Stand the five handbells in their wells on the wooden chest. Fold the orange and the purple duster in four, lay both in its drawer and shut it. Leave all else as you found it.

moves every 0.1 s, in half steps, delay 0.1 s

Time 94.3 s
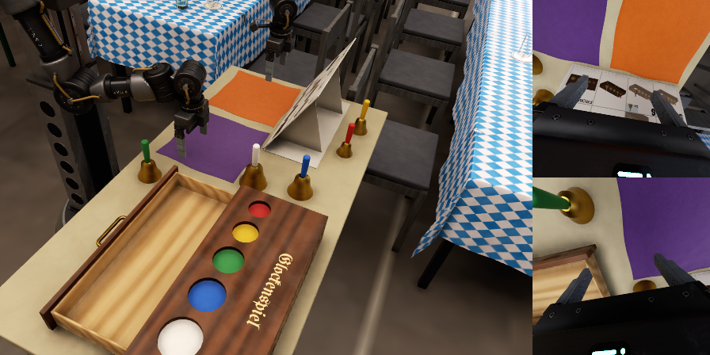C544 R465701492500600500539500592110e390664497 L524680568500600500539500592110e505586619

hold
R506488498498500496500
R516470495495500488500
R527450492491500479500
R535436488489500475500
R541428486488500471500
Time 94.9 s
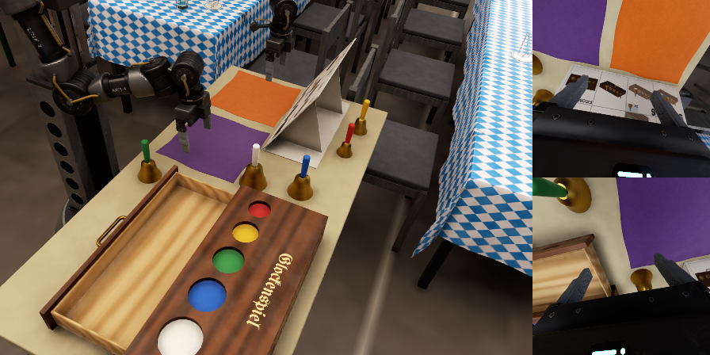C544 R469693491511599495539500592110e390664495 L524680568500600500539500592110e505586619

R543426487488500469500
R543424485488500469500
R541424486488500471500
R537434488490500473500
R529448490493500480500
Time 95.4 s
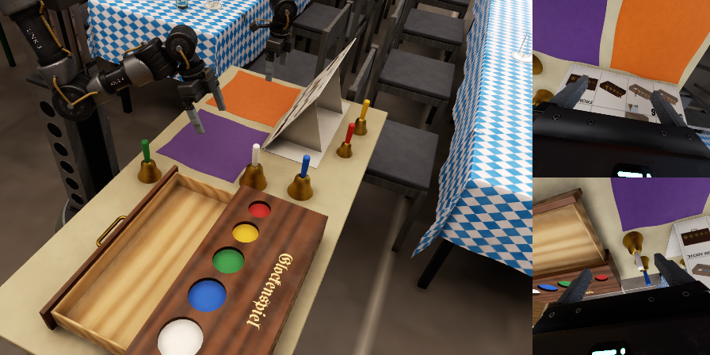C544 R481673487537592484540501592110e393662485 L524680568500600500539500592110e505586619

R518466495495500486500
hold
R500498500
R500500500
hold
R502498500
R508490502498498498500
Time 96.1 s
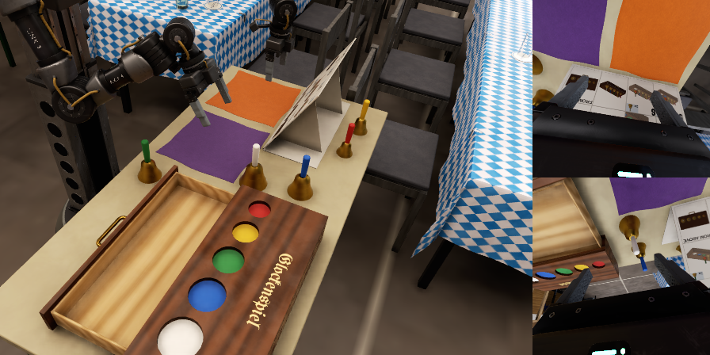C544 R484667486544588481540500592110e395660480 L524680568500600500539500592110e505586619

R520478505494494492500
R532464508491490485500
R543450513485486481500
R551438519481484475500
R557428525480480471500
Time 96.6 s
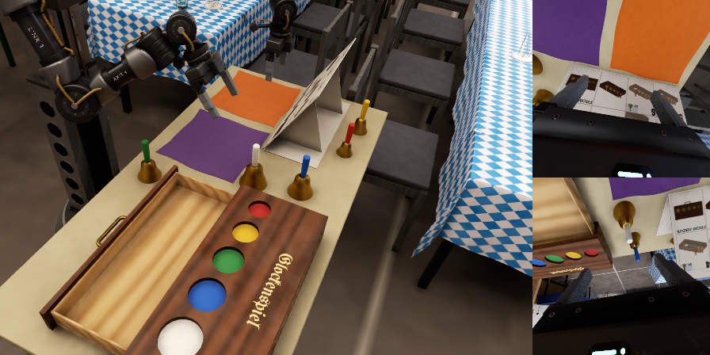C544 R490660487553582478533503594110e400657476 L524680568500600500539500592110e505586619

R558418534480474469500
R557412544476470466500
R549416549474468466500
R543422553474464468500
R533432556474460472500
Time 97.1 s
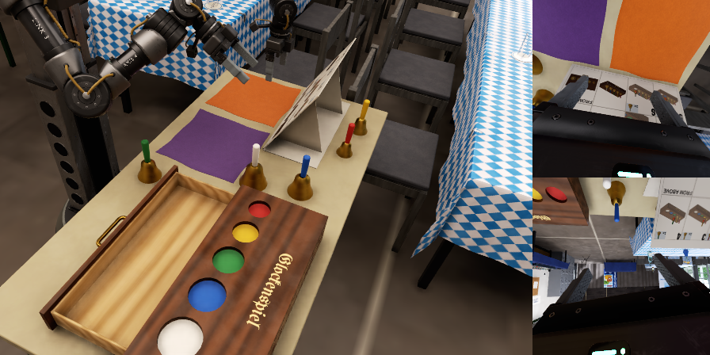C544 R505639497579557478514518597110e412643461 L524680568500600500539500592110e505586619

R521446553471458476500e538414436
R509466545471456482500e532402432
R500484536469454490500e526396435
R488504529468452498500e518394441
R475524520468450506500e512388443
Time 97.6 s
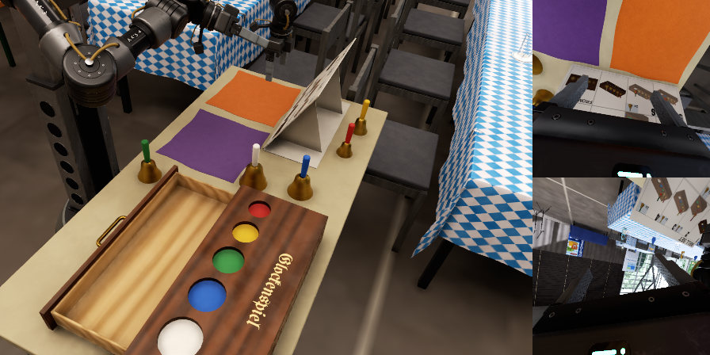C544 R510626509593538499483544588110e422617443 L524680568500600500539500592110e505586619

R457546507467448518500e505386448
R438562494464446530500e501382456
R419572475462450540500e496386462
R403574452463456548500e490392471
R392570431465464554500e487396479
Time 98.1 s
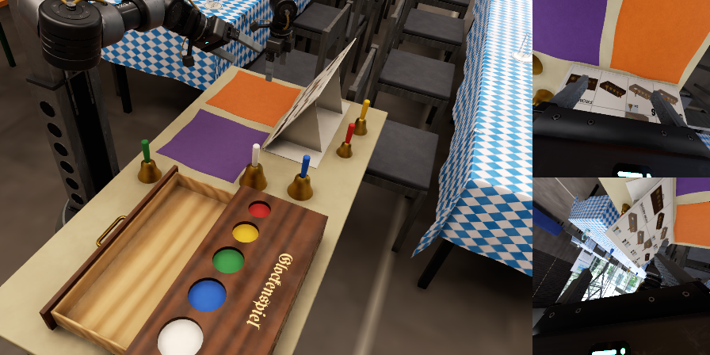C544 R497639510577558525438559552110e423588431 L524680568500600500539500592110e505586619

R387560413467472556500e487402483
R386542405469482554500e485414489
R388526399471490552500e481424491
R394514403475496551500e480436493
R403502410477500545500e482444497
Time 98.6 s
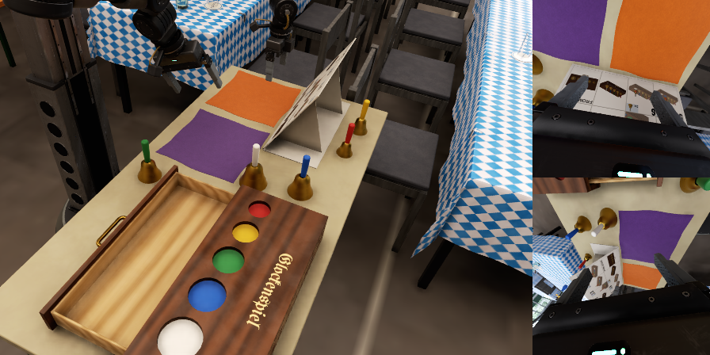C544 R468652488535592517407531522110e418564426 L524680568500600500539500592110e505586619

R418494425482504537500e486450501
R432490440484504531500
R447490455489504523500
R466492470493504516500
R483496485495502510500
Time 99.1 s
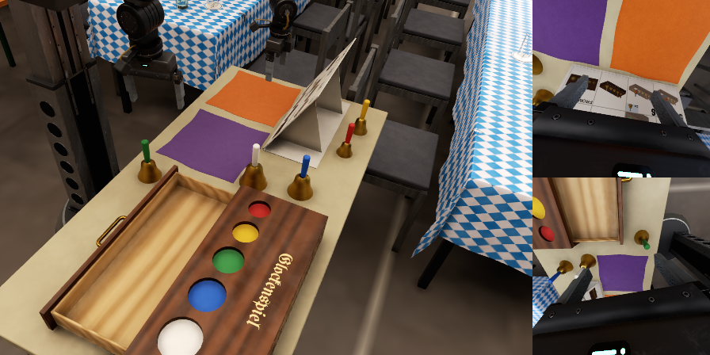C544 R447651469504600502403504522110e413553424 L524680568500600500539500592110e505586619

hold
hold
R500500502
hold
L498498500
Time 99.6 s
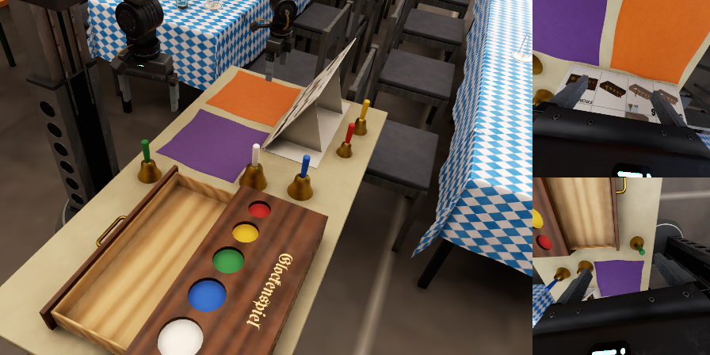C544 R445651467500600500403500523110e413552424 L524681568500600500539500592110e505586619

R498504500
R500512500e500506502 L500498500e502504502
R500520500e500516502 Le502508504
R500524502e498524500 Le502510504
R500528502e498530498 Le502510504
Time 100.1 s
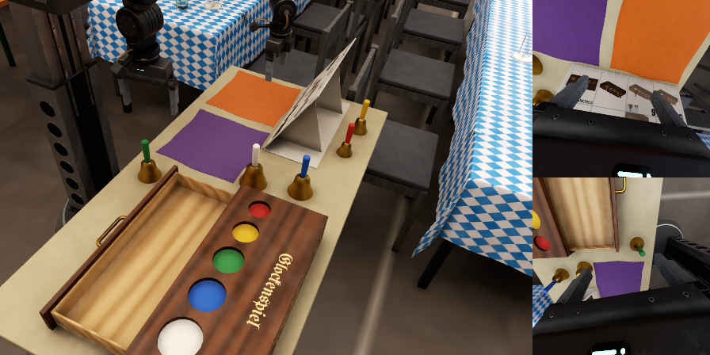C544 R445654467500600500403500523110e413554425 L524680568500600500539500592110e505587620

R500534500e500534500 Le502514506
R500538500e500538500 Le502514506
R500540500e500540500 Le502514506
R500540500e498542498 Le502516504
R500540500e498540498 Le500516504
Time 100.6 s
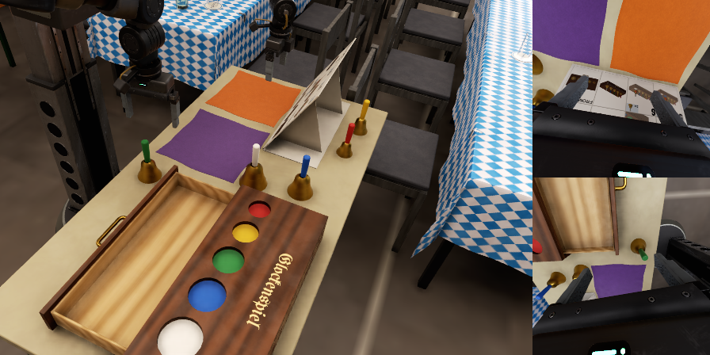C544 R445664467500600500403500523110e413564425 L524680568500600500539500592110e506591621

R500540500e500538500 Le500516504
R500534500e500534500 Le500514502
R500530500e498530500 Le500514500
R500526500e498528496 L500500500
R500520500e500520498 Le500508500
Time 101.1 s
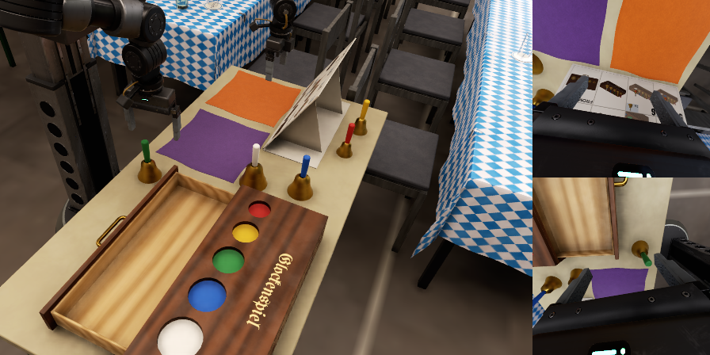C544 R445673467500600500403500523110e413574425 L524680568500600500539500592110e506595622

R500512500
hold
hold
L500502500
hold
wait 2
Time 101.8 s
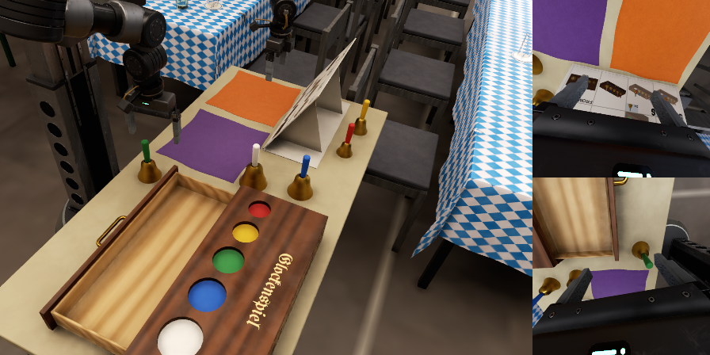C544 R445676467500600500403500523110e413577425 L524680568500600500539500592110e506596623

B501500494
B503500484
B505500471
R498502496 L500500494 B507500460
B509500450
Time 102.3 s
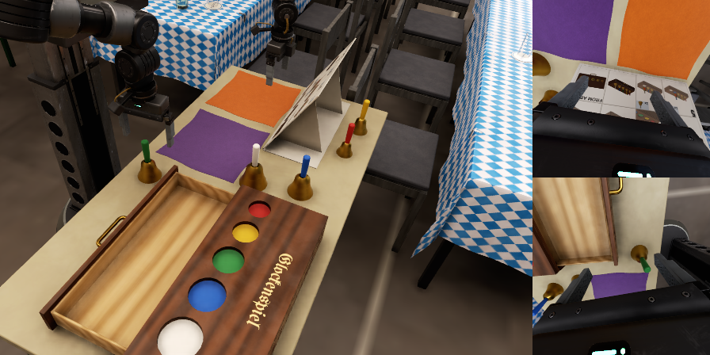C544 R440675462500600500404500529110e408577422 L526680558500600500545500590110e509596616

L498500496 B511499442
R498500500 B512499434
L498500498 B513499428
R498500498 B514499426
B514499423
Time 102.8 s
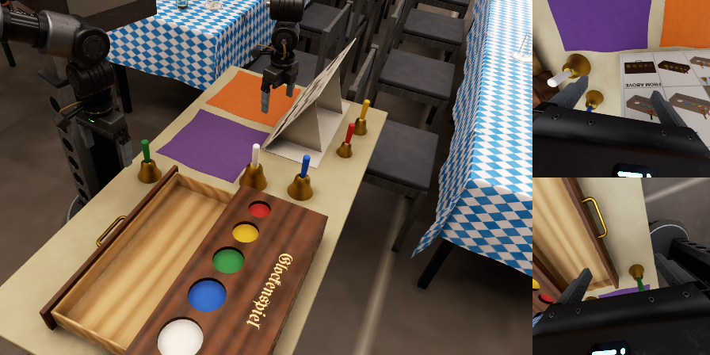C544 R418676445500600500414500551110e379577414 L524681517500600500565500576110e522596580

B514499422
B514499423
B513499427
B513499431
B512499438
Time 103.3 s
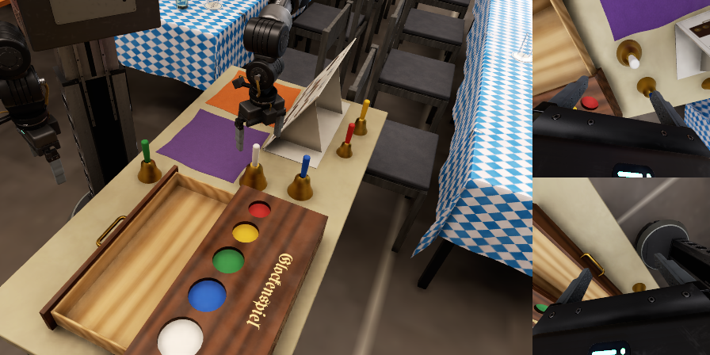C544 R385676431500600500434500575110e335577415 L508681467500600500585500553110e525596523

B510499446
L502500502 B508499456
R502498504 B506499466
B504500477
L502500504 B502500489
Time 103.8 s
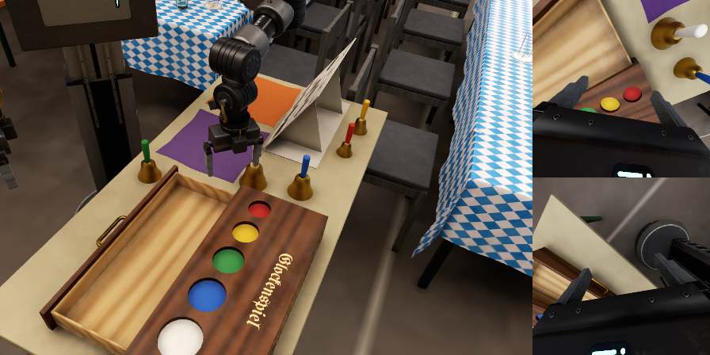C544 R368676429500600500446500584110e317577420 L495680446500600500592500540110e520596500

R504498500 L504500504 B504500503
B512500520
B523500537
L508504496 B532501552
R508504493 B538502564
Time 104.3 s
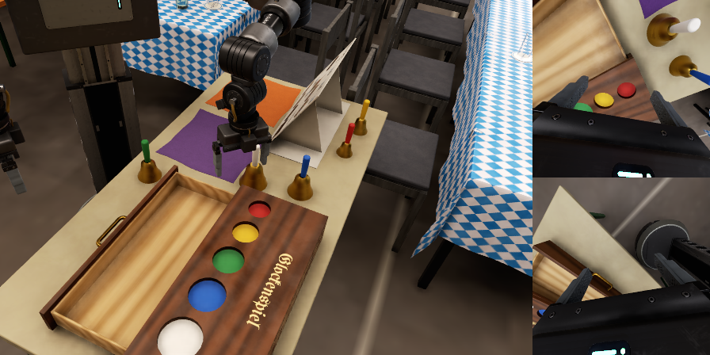C544 R378675422500600500441500581110e324577413 L504680448501600500589500545110e525596500

R508502496 L506504500 B542503570
B542503568
R500498506 L500498506 B540502563
B534502553
B525501541
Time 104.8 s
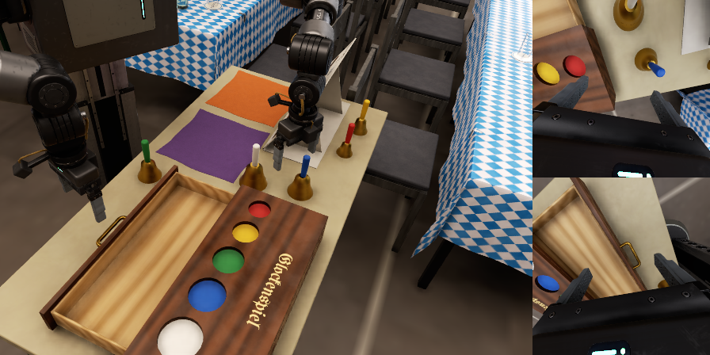C544 R422676406499600500423500564110e371577384 L538681461500600500576500565110e544596517

L496498500 B515501525
R492498504 L494496500
R490496503 L492494500
hold
hold
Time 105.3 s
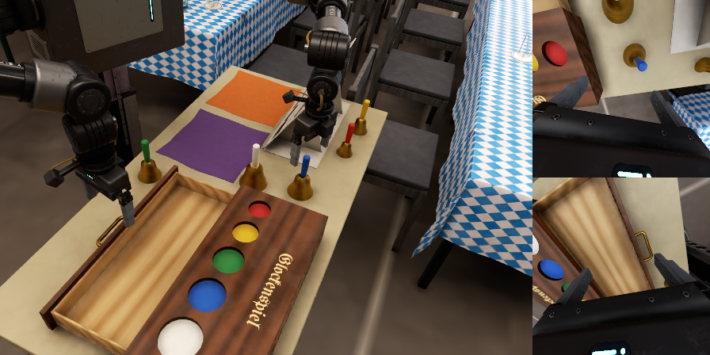C544 R433675404500600500419500559110e388577376 L545680466500600500571500570110e549596524

hold
hold
hold
hold
hold
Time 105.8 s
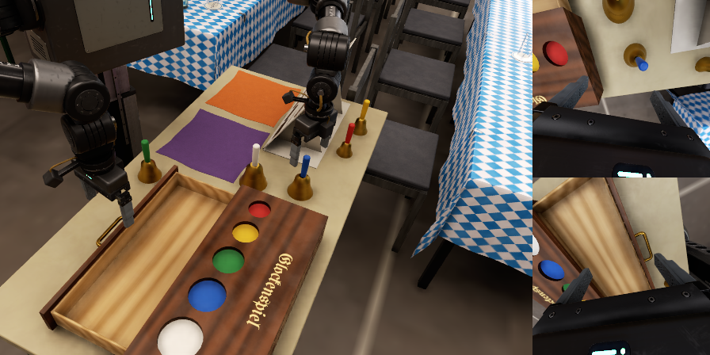C544 R433676403500600500419500559110e387577376 L545681466500600500572500570110e549596523

hold
L517490509500514500460e503480510
L535482522500532500460e505460520
L550482533500550500460e504446526
L560486542500564500460e504450530
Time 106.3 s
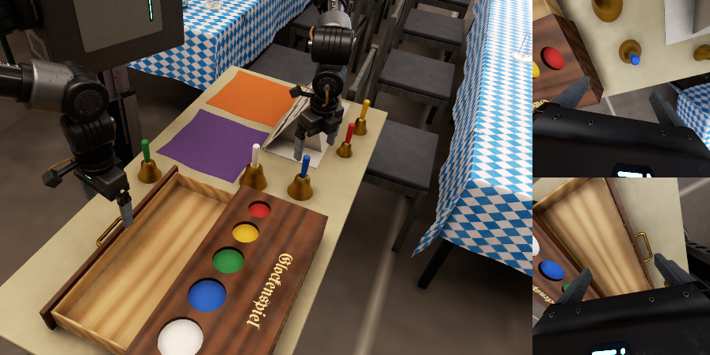C544 R433676403500600500419500559110e387577376 L550678468500600500582500558099e550592525

L563490546500568500460e506466534
L561498548500570500473e508480539
L559502550500572500500
L555504551500572500500
L551506553500570500500
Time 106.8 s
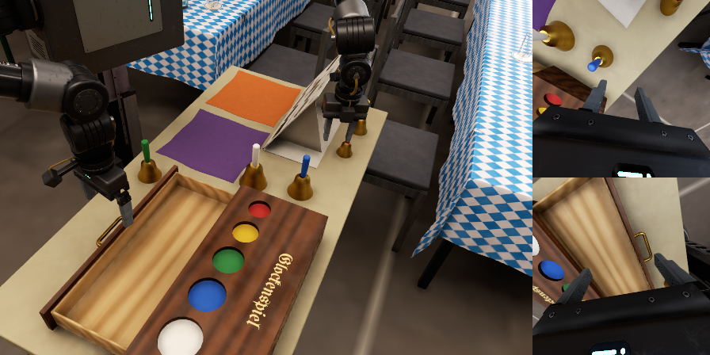C544 R433676403500600500419500559110e387577376 L568677482500600500600500491050e552583536

L547508555500570500500e508504539
L543510557500572500500e508508541
L539514558500572500500e509518547
L534516560500572498500e507514545
L530520562500570498500e505512544
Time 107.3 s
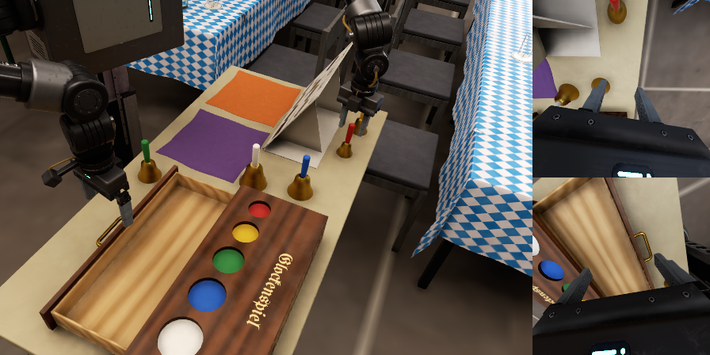C544 R433675403500600500419500559110e387577376 L578680496499600500577500437050e554585545

L526520564500570500500e505518548
L524522566500570500500e505522552
L520526567500570500500e503522552
L518528569500572500500e501520554
L514530569500572500500e499520554
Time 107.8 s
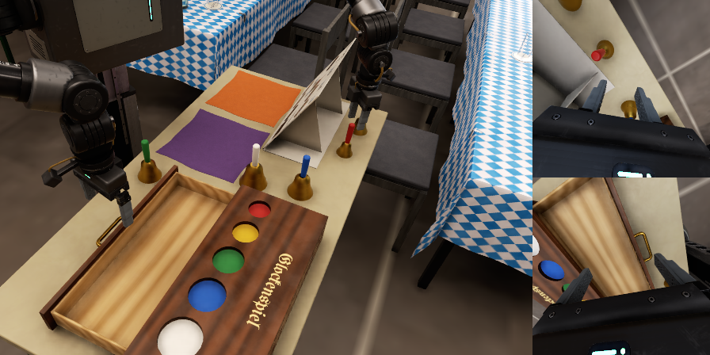C544 R433676403500600500419500559110e387577376 L585686513500600500523500403050e555590558

L510534567500568500500e499522554
L507534555500554500500
L504530540500538500500
L501518522500520498500
L500506508
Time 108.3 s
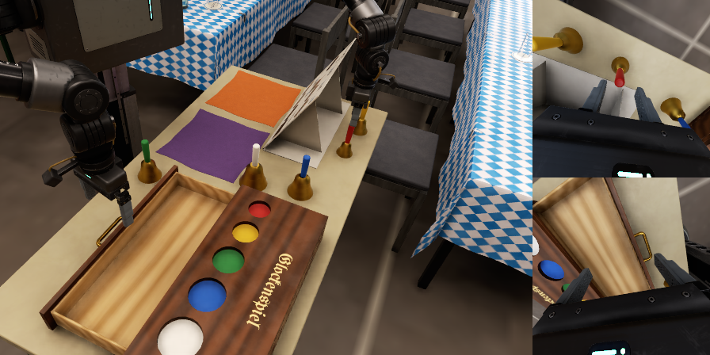C544 R433676404500600500419500559110e387577376 L587695528500600500473500404050e555595570

L500500500
hold
L500502500
L500518500
L500538500
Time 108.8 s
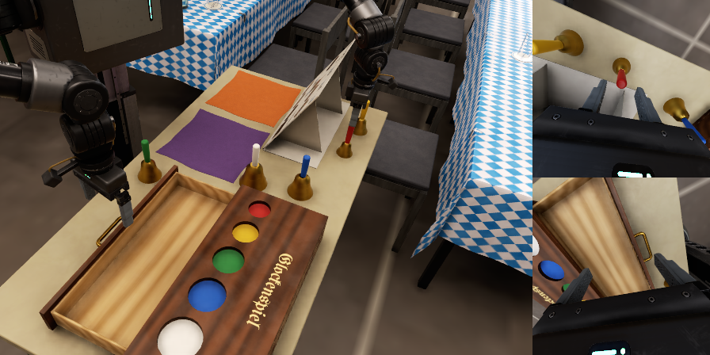C544 R433676403500600500419500559110e387577376 L587695528500600500473500404050e555595570

L500554500
L500560500500500500460
L500554498500502500460
L498542498500502500460
L498524500500500500460
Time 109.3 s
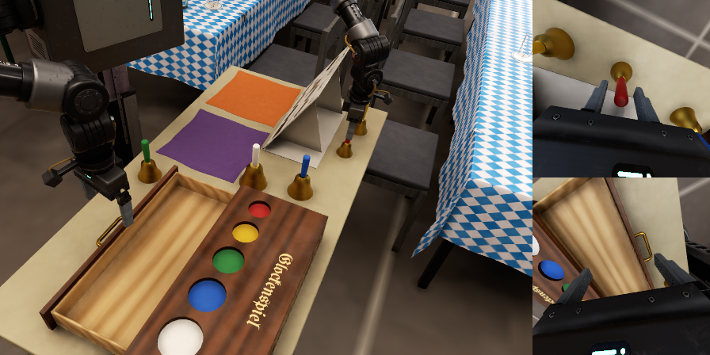C544 R433676403500600500419500559110e387577376 L587710528500600501472500404032e555604565

L500502500498498500468
L500474494
L499452482500500500500
L497436454
L490432427
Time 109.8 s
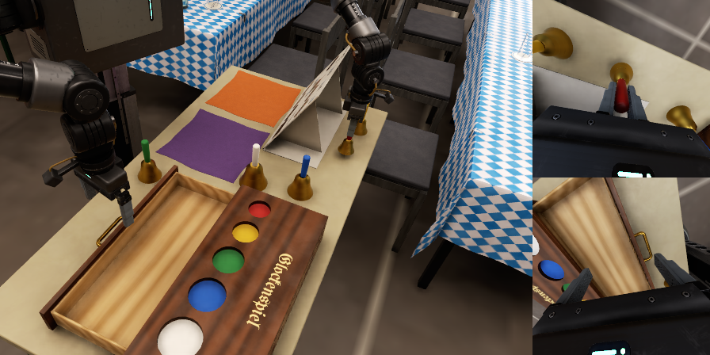C544 R433675404500600500419500559110e387577376 L587705525500600500473500404020e555602566

L486436409
L482446405
L476452404
L470454404
L464458406
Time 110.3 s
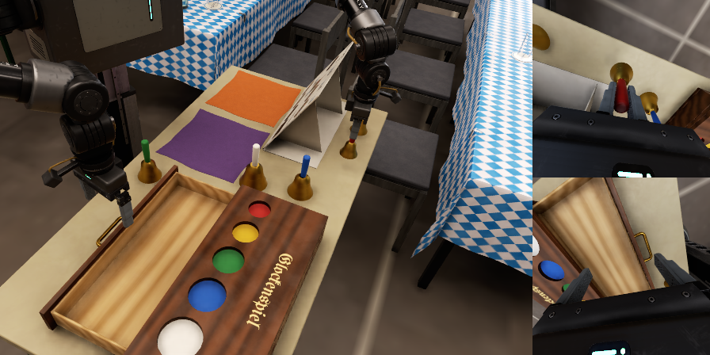C544 R433676403500600500419500559110e387577376 L582690501500600500473500404020e555595551

L460460405
L454460407
L447462411e482476431
L443466412e478478429
L437466414e476480432
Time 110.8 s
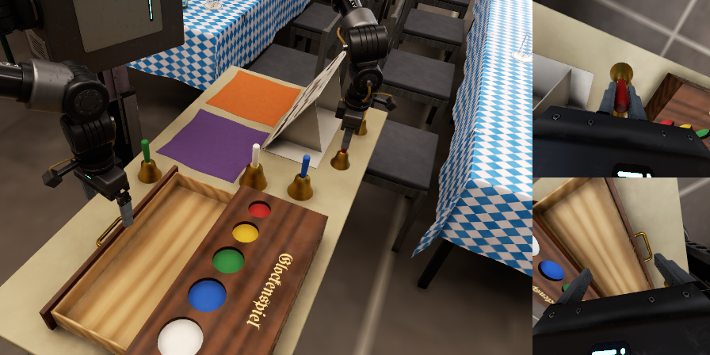C544 R433676403500600500419500559110e387577376 L570680476500600500473500404020e552590532

L433468420e472474432
L427472423e468470432
L422474427e468476438
L418478431
L414482435e465484444
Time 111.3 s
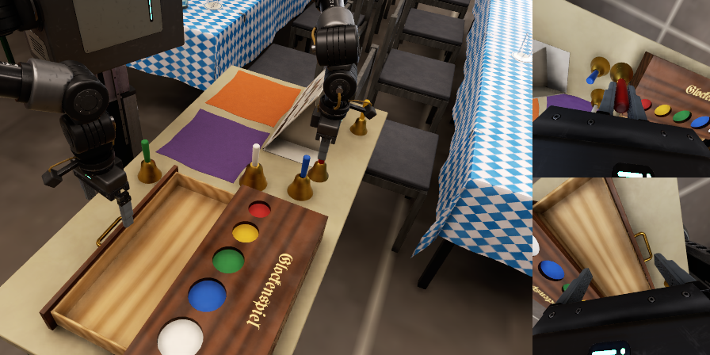C544 R433676403500600500419500559110e387577376 L550672455500600500473500404020e544583514

L409488440e459478441
L407496446
L403508450
L408528458
L420546469
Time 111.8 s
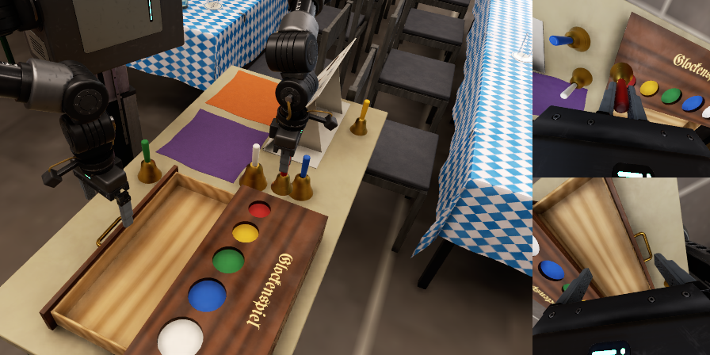C544 R433676403500600500419500559110e387577376 L525672440500600500473500404020e533581499

L447554481
L473552490
L492530498
hold
L500500502
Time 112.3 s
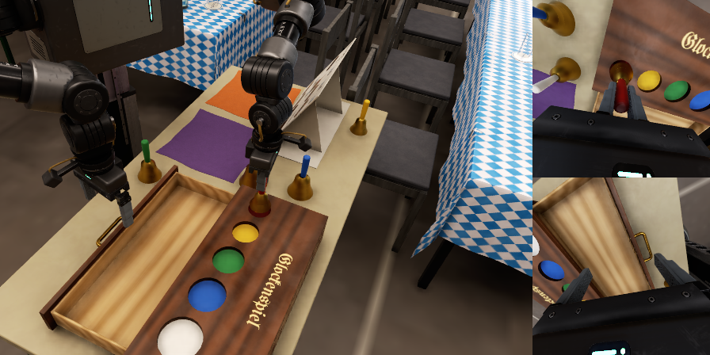C544 R433676403500600500419500559110e387577376 L515683437500600500473500404020e528590491

hold
hold
L500506502
L502516504
L500522504
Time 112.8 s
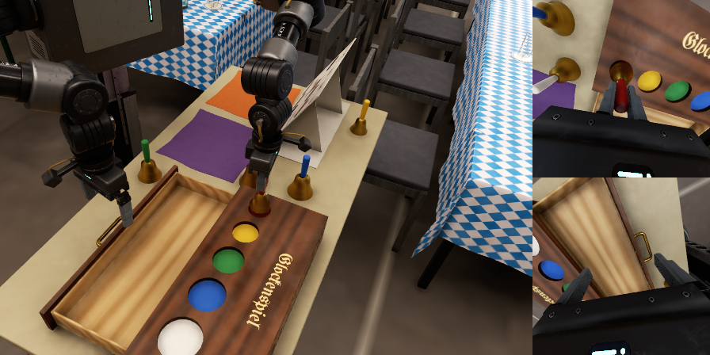C544 R433676403500600500419500559110e387577376 L515684437500600500473500404020e529590492

L500522502
L500522500
L500518500
L500510500
hold
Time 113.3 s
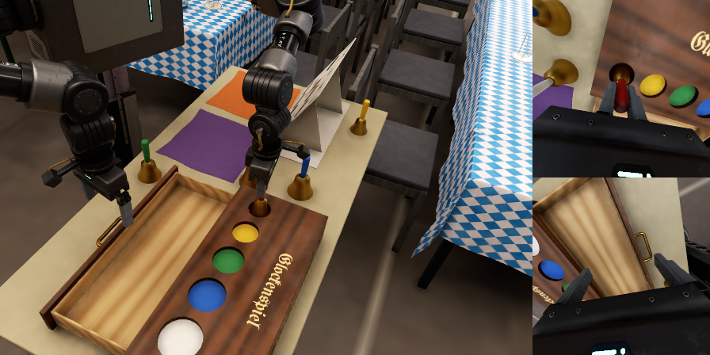C544 R433676403500600500419500559110e387577376 L515690437500600500473500404020e528594491

hold
L498500502500500500523
hold
hold
L500500500
hold
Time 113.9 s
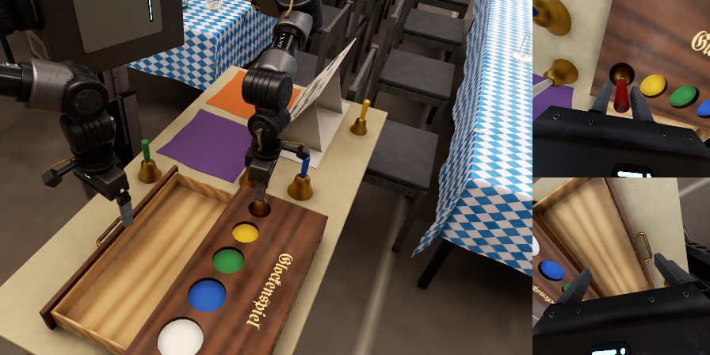C544 R433676403500600500419500559110e387577376 L515690437500600500473500404041e528595491

hold
L500486500
L500460500
L504430504e503446510
L509406511e507430518
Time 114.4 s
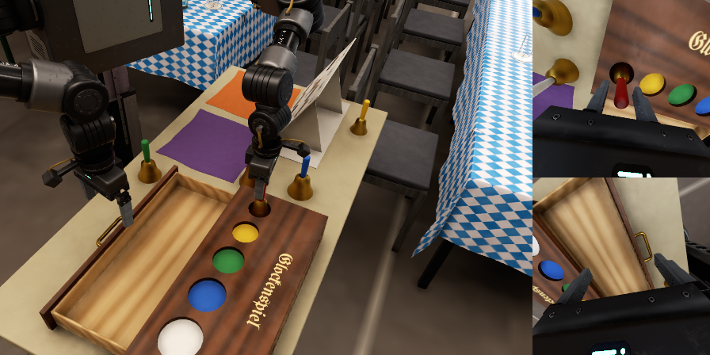C544 R433676403500600500419500559110e387577376 L515687437500600500473500404043e529592492

L521400523e514424533
L534408540e519420547
L550430559500500500508e528430564
L564454574
L569478582
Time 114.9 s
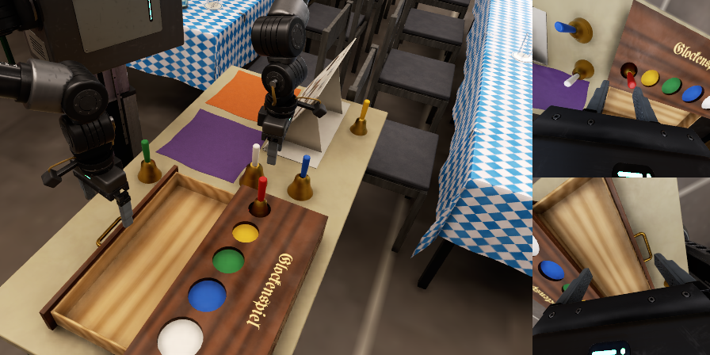C544 R433676403500600500419500559110e387577376 L522663445500600500473500404045e534573502

L571492586
L573502589
L571506588
L569510588e531502584
L567512588e525502584
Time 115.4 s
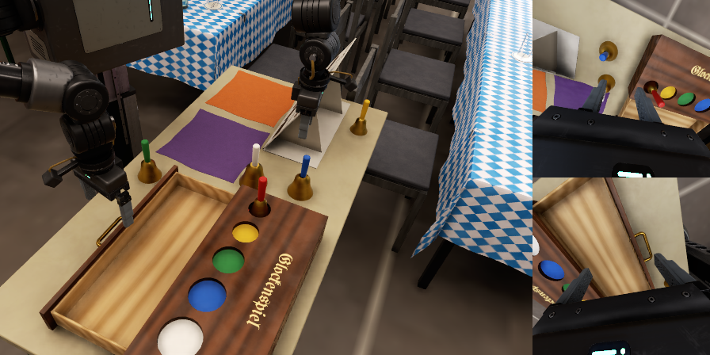C544 R433676403500600500419500559110e387577376 L542661468500600500473500404051e546571526

L565514588
L567516590
L567518590
L565518590
L563518590e506512572
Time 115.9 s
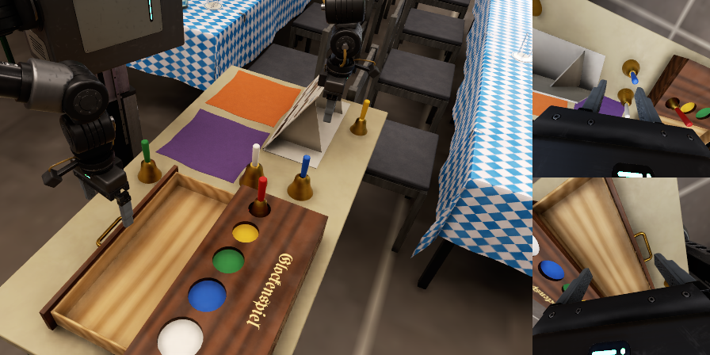C544 R433676403500600500419500559110e387577376 L560665492500600500473500404051e552574548

L563520592e502510568
L561520590
L561520590
L561522592e498530564
L558524594e499536556
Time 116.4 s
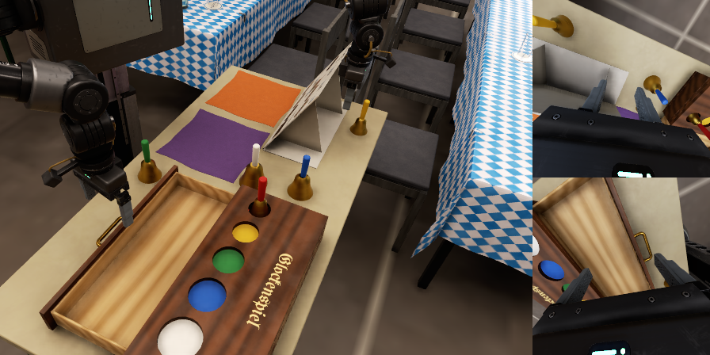C544 R433676403500600500419500559110e387577376 L577670516500600500473500404051e553578567

L556526594e495526552
L557528592e495528542
L555530589e496534538
L555534591e496534532
L553540589e499538518
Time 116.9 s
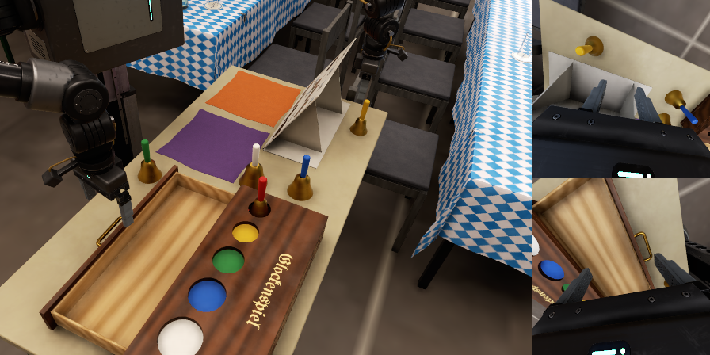C544 R433675403500600500419500559110e387577376 L593678541500600500473500404051e552586580

L549548587e499540512
L538554570e502544504
L525552544
L513540521
hold
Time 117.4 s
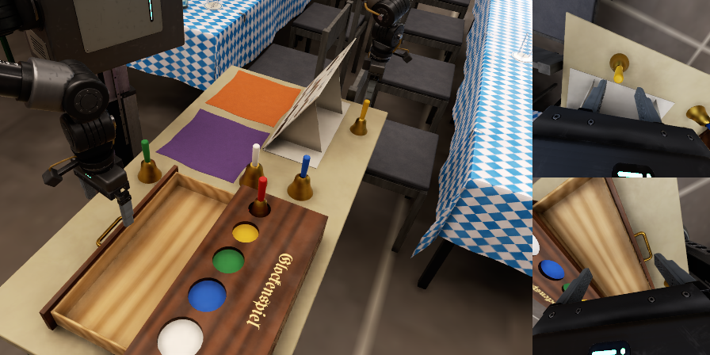C544 R433675404500600500419500559110e387577376 L604691560499600500473500404051e552597582

L500502500
hold
hold
L500520498
L500540498
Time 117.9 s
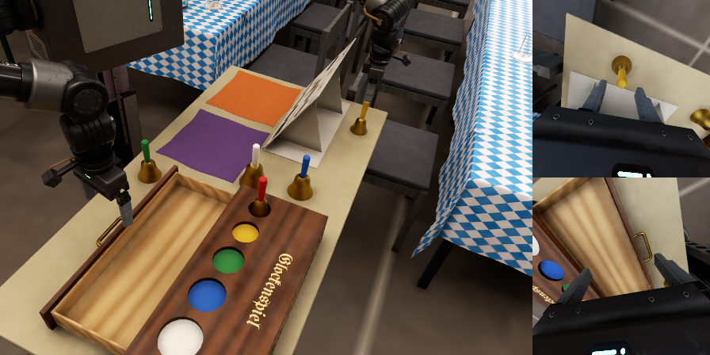C544 R433676403500600500419500559110e387577376 L605693561500600500473500404051e552598582

L498554498
L500560500500500500460
L500554500500500500460
L500542500500500500460
L498524500
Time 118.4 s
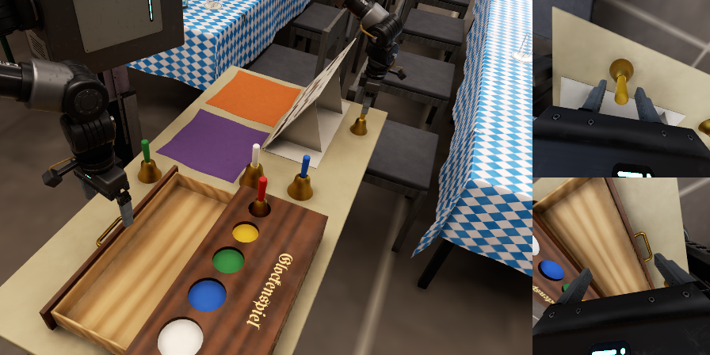C544 R433675403500600500419500559110e387577376 L605706561500600500473500404050e553606577

L498504500500500498465
L500474498
L496448492
L489424475
L482410459
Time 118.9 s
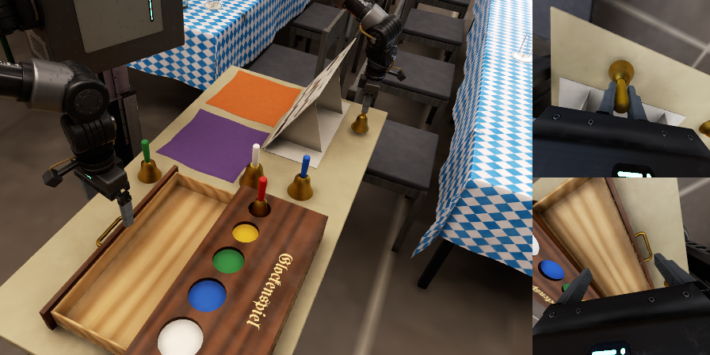C544 R433675404500600500419500559110e387577376 L605705560500600500473500404020e553605579

L476410440
L468418430500500502500
L465428424
L461434421
L457440419e504464474
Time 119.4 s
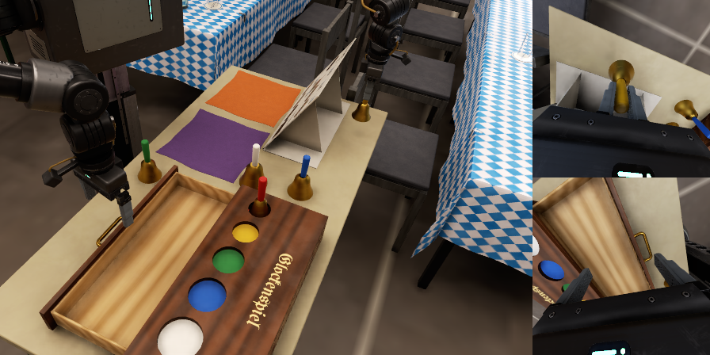C544 R433676403500600500419500559110e387577376 L598683545500600500473500404020e553593581

L455442417e504456464
L453444417e502454462
L449446415e501452456
L449452415e499454452
L449452415e499460446
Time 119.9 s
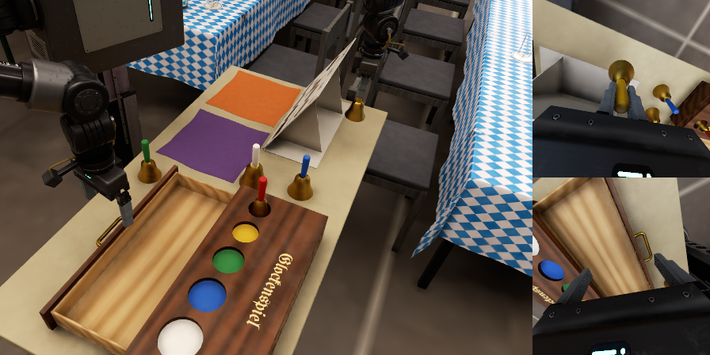C544 R433676403500600500419500559110e387577376 L585668523500600500473500404020e553582572

L447454415e496456442
L445456414e494458438
L445460416e492464437
L443462414e486458431
L443464412e482458427
